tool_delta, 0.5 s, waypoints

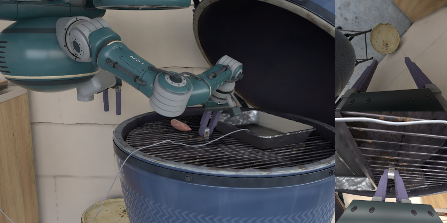R 115 288 1006, -18 86 48, -94 -1 -35, 17. L -231 316 1413, 0 100 0, -67 0 74, 80. Camera 1142, 0 22 98, 100 0 0

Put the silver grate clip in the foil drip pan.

R496500493500500500494 L500500500
